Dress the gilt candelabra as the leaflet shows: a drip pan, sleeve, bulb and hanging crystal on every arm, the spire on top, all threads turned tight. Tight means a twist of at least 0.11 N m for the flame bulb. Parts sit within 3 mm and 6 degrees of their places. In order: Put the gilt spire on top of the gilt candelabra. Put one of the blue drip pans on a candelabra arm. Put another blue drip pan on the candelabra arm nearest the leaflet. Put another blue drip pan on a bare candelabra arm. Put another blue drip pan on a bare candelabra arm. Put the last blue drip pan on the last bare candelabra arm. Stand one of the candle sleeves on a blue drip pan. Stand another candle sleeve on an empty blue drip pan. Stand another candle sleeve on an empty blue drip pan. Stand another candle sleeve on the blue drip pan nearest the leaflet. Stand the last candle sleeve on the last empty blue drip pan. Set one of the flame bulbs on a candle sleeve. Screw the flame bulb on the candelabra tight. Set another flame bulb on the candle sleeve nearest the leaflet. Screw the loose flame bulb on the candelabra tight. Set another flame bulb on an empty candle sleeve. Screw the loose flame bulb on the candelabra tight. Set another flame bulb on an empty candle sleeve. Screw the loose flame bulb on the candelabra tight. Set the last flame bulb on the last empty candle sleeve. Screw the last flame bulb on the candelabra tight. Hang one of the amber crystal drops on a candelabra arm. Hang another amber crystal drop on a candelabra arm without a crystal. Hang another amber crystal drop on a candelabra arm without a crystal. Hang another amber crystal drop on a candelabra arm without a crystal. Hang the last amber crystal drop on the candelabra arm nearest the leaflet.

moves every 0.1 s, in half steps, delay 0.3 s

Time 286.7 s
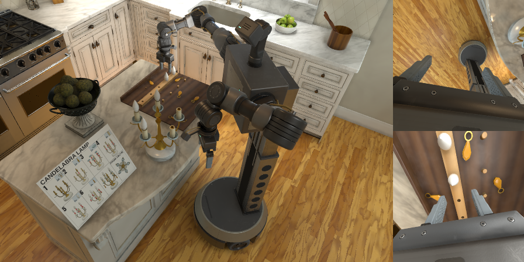C547 R454806678500600500588500453055e509712685 L515729433500600500477500597110e568656399

hold
hold
hold
R500506500
R500516500
R500530500e492514497
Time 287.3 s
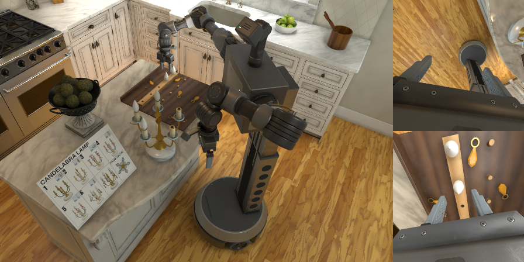C547 R454808680500600500589500454055e508713685 L515729432500600500477500597110e568655399

R500542500500500500494e489520494
R500552500
R500558500500500500488
R500552500
R500542500
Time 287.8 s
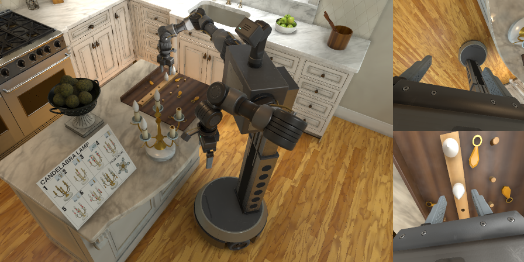C547 R454817680500600500589499454049e506716684 L515729432500600500477500597110e568656400

R500528500
R501516498
R500506500
R502502501499500502497
hold
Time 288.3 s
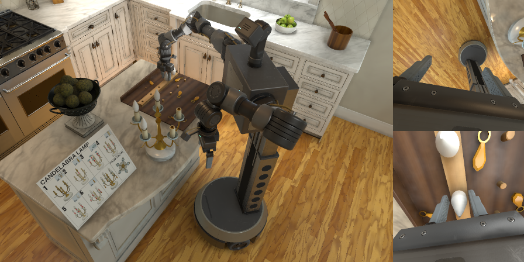C547 R453827680501600500589499454043e502719682 L515729432500600500477500597110e568656400

R500500500
hold
R500500500500500500485
hold
hold
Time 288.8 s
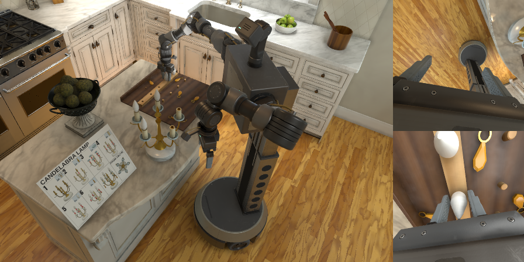C547 R453827680500600499589500454033e502719682 L515729432500600500477500597110e568656400

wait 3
R500492500
R500482500
R500468500
R501454498501498498500
R500434489501488498500
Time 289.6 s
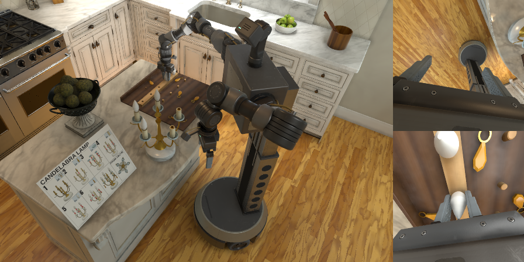C547 R454826681500600499589500454030e503719682 L515729432500600500477500597110e568656400

R501422479500478500500
R501420460500472500500
R503422442501470498500
R503426425501468498500
R505434413500466500500
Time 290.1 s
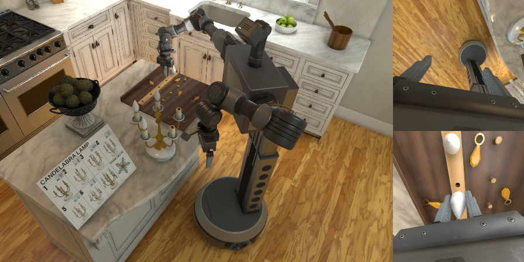C547 R454811678499600500593500464030e509715685 L515729432500600500477500597110e568656400

R506440405500466500500
R508446399499466497500
R510450393499464497500e458462475
R512454394499464497500e454450469
R512456392498464499500e452442462
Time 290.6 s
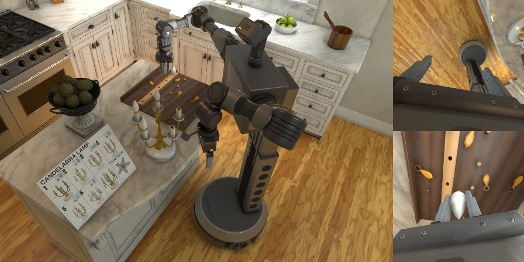C547 R455793656499600500600501493030e505710683 L515729432500600500477500597110e568656400

R513460390498466499500e448442454
R515460389501466498500e443440446
R517462390501464498500e440438435
R518464388498464499500e445442432
R518466388498464499500e445450426
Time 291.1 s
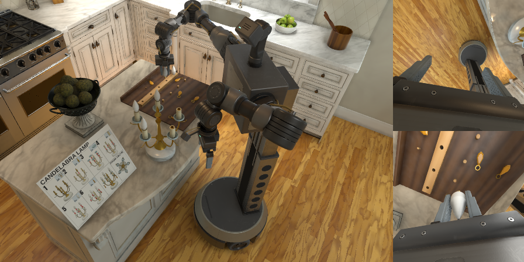C547 R458781628499600500597501524030e492696673 L515729432500600500477500597110e568656400

R520466388499464497500e446454418
R520468388499464497500e448456412
R520468388499464497500e454458408
R520468386498464499500e458458401
R522470389498466499500e465462399
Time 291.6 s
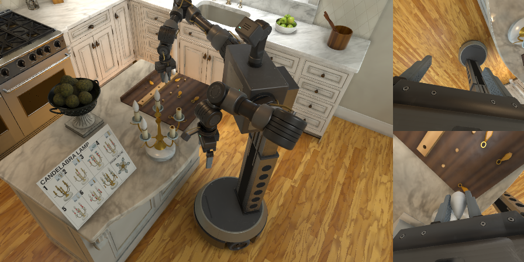C547 R462771597500600500582500557030e478682652 L515729432500600500477500597110e568656400

R522470389498466499500e472464397
R522472389500464500500e477468395
R522472389500464500500e484470393
R521472391498466499500e492472396
R520472388498466499500e498474396
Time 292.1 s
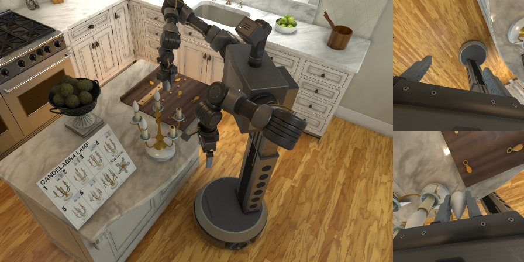C547 R467763570500600500562500578030e469672625 L515729432500600500477500597110e568656400

R519476390500466500500e503480395
R520476388500464500500e510482393
R519478390498466499500e515484397
R517480390498466499500e521486397
R514484393500466500500
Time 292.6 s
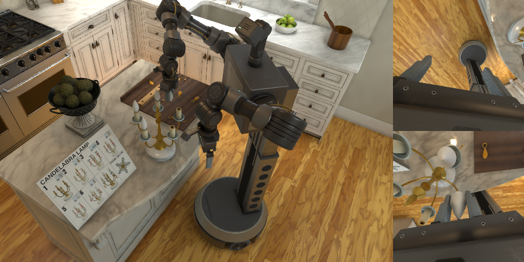C547 R473756538500600500531499595030e469665596 L515729432500600500477500597110e568656400

R512486398500468500500
R509490414497474501500
R507494432497480501500
R502496456498486499500
R500498475500492500500
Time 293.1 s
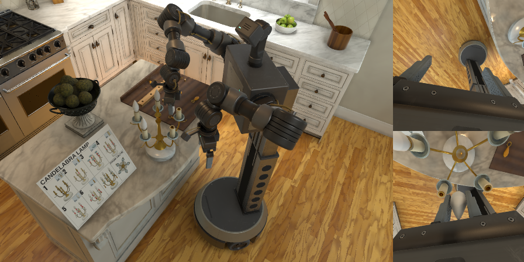C547 R477752511501600501503499600030e475663571 L515729432500600500477500597110e568655400

R500500489
R501500498
hold
hold
hold
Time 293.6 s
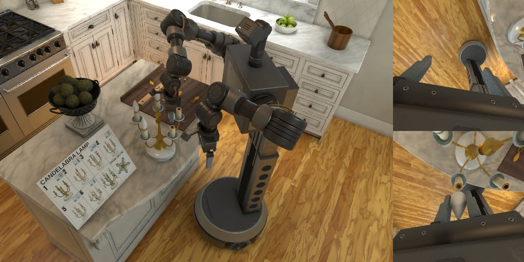C547 R477751504501600500496500600030e478664564 L515729432500600500477500597110e568655400

R500504500
R500510500
R501520503
R501526503
R499530502
R499532502
R500526500
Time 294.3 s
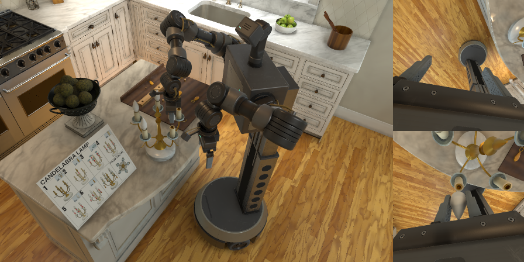C547 R478754504501600500496500600030e477666564 L515729432500600500477500597110e568656400

R502518501
R502510501
R502506501
hold
hold
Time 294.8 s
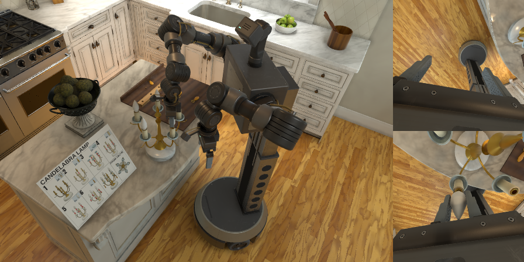C547 R477761504501600500496500600030e475670563 L515729432500600500477500597110e568656399

hold
R500502500
R500506500500504500500
R500504500500526500500
R502504501500552500500e495508502
R502504501500580500500
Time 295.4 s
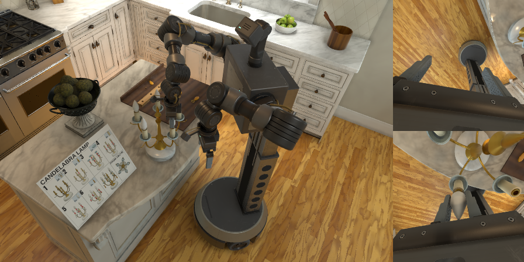C547 R477762504501600500496500600030e474670563 L515729432500600500477500597110e568655399

R502504501500600500500
R502504501500608500500
R502504501500610500500e497504501
R502504501500610500500
R501504498500610500500e500498500
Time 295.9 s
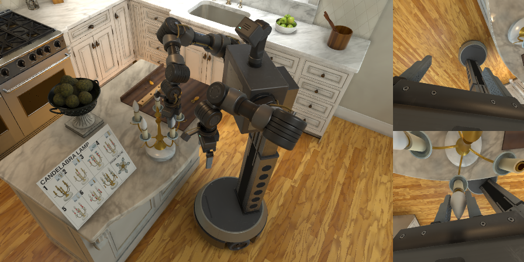C547 R477762504500600500564500577030e472674563 L515729432500600500477500597110e568656400

R501504498500610500500e500498500
R501504498499610502500
R501504498499612502500e500502500
R501504498500606500500e502498501
R501504498500592500500
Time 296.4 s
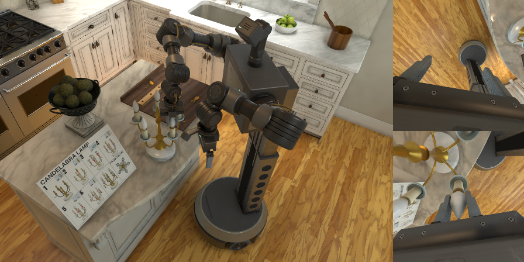C547 R478762504500600500599500489030e472674563 L515729432500600500477500597110e568655399

R501504498500572500500
R501504498500540500500
R501504498500516500500
hold
hold
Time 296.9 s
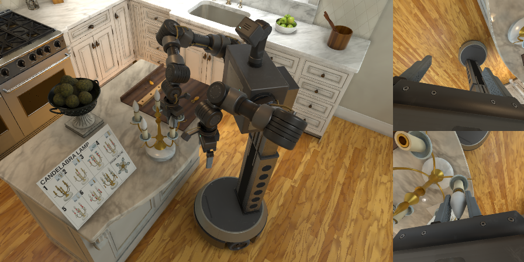C547 R478762504500600500568500426030e472676563 L515729432500600500477500597110e568656400

R501504498498500499511
hold
R500504500500500500500
hold
R500500500500496500500
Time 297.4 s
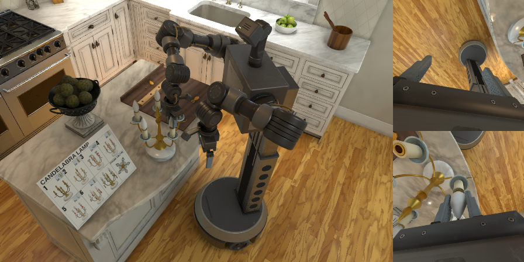C547 R478762504500600499566500425041e471676563 L515729432500600500477500597110e568656400

R500498500500472500500
R501498503500444500500
R499500502500416500500e510478501
R500500500500400500500
R500500500500390500500
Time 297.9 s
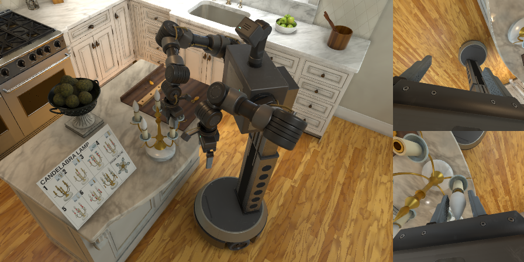C547 R478762504500600500580500440041e472675563 L515729432500600500477500597110e568656400

R502500501500388500500
R500500500500388500500e518474498
R500500500500388500500
R499498502500386500500
R500498500500388500500
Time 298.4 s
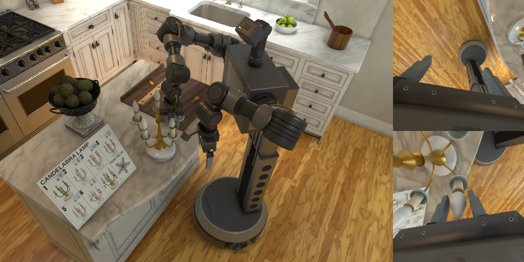C547 R478762504500600500597500523041e475669563 L515729432500600500477500597110e568656400

R500500500500386500500e519474494
R500500500500388500500
R499500502500388500500
R502500501500388500500e522478493
R499500502500386500500
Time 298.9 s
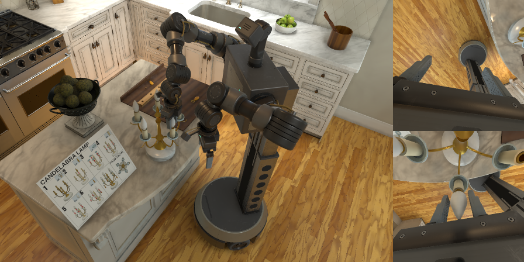C547 R478762504501600500530500595041e480663561 L515729432500600500477500597110e568655400

R500498500500388500500
R500498500500388500500e510490497
R500498500500388500500
R499500502500390500500e502500501
R499500502500388500500
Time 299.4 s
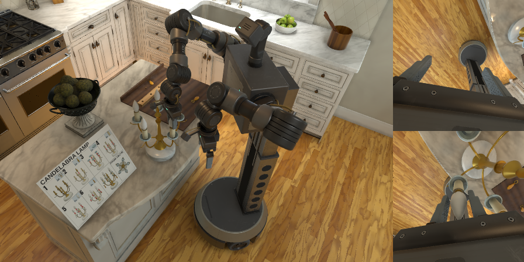C547 R478762504500600501426499567041e485659559 L515729432500600500477500597110e568655399

R499500502501386498500e497502503
R500500500501388498500
R500500500500390500500e497502501
R500500500500388500500
R500500500500386500500e497502503
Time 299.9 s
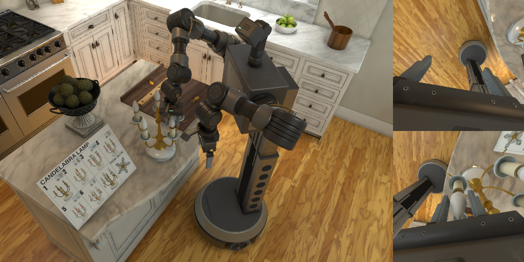C547 R478762504500600501402500481041e486658558 L515729432500600500477500597110e568656400

R499500502500388500500
R502500501500390500500e497500501
R500498500500392500500
R500500500500406500500
R500500500500426500500
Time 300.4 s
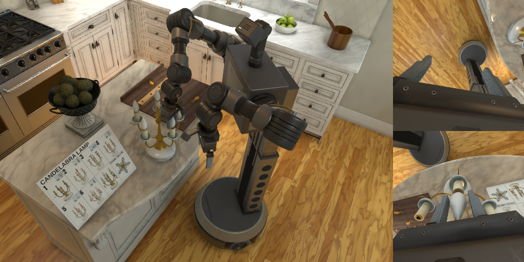C547 R478762504499600500475500403041e486658559 L515729432500600500477500597110e568656400

R502500501500458500500
hold
hold
hold
hold
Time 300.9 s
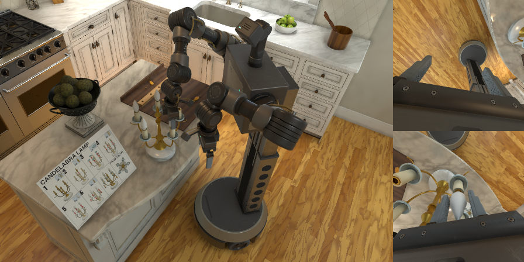C547 R478762504499600500529500404041e488656558 L515729432500600500477500597110e568656399

R500500500500500500484
hold
hold
hold
hold
hold
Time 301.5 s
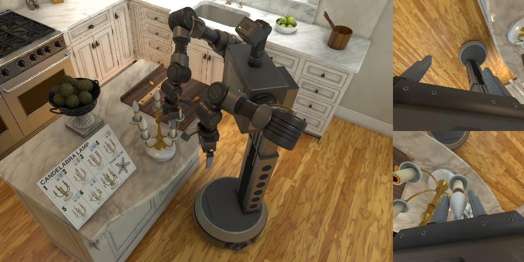C547 R478762504499600500529500404033e488656558 L515729432500600500477500597110e568655399

R500500500500504500500
R500500500500526500500
R500500500500554500500
R500500500500582500500
R500500500500600500500
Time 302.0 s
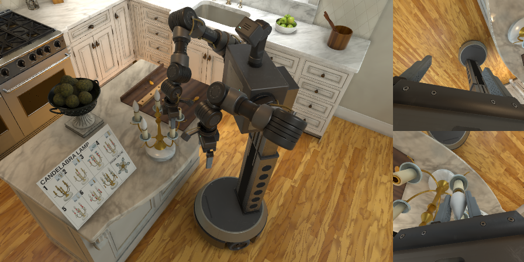C547 R478762504499600500516500401030e487656558 L515729432500600500477500597110e568656399

R500500500500608500500
R500500500500610500500
R500500500500608500500
R500500500498610499500
R500500500498610499500e483518507
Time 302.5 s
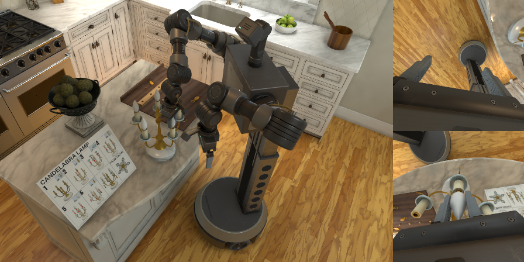C547 R478763504500600501430500428030e482661560 L515729432500600500477500597110e568656400

R500500500500610500500
R500500500500610500500
R500500500500610500500
R500500500500612500500
R500500500500610500500
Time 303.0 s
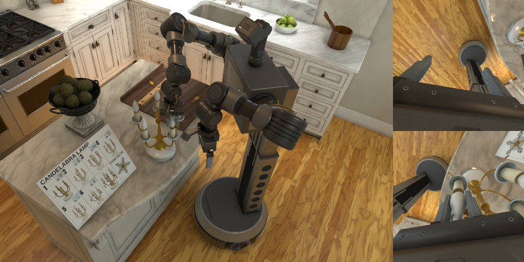C547 R478763504500600501402500520030e477667562 L515729432500600500477500597110e568655399

R500500500500610500500
R500500500500610500500e490516503
R500500500500610500500
R500500500499612502500e496508501
R500500500500610500500e498502499
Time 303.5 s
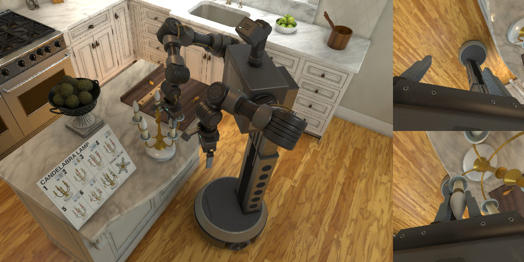C547 R477763504501600500465500594030e473673563 L515729432500600500477500597110e568656399

R500500500500610500500e500502500
R500500500500610500500e502498501
R500500500500612500500
R500500500500610500500e503496499
R500500500500610500500
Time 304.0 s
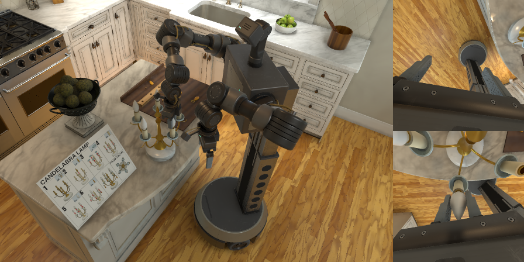C547 R477763504501600500552500585030e472674563 L515729432500600500477500597110e568656400

R501500498500610500500e498502499
R500500500500610500500e503496499
R500500500500610500500
R500500500500610500500e500502500
R500500500500592500500e503494499
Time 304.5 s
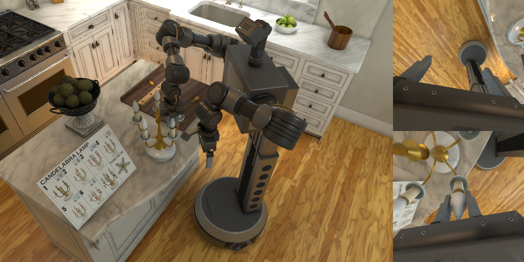C547 R477763504500600499600500491030e472674563 L515729432500600500477500597110e568656400

R500500500500572500500
R500500500500540500500
hold
hold
hold
